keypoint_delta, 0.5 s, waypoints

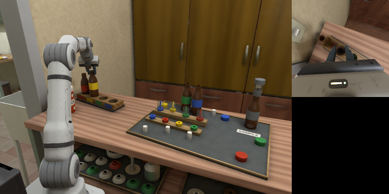R -339 333 1226, -3 85 53, 100 0 4, 28. Base. Camera 1662, 0 38 93, 100 1 0

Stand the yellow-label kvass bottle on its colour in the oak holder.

R500529500529499501472499498 B500500500
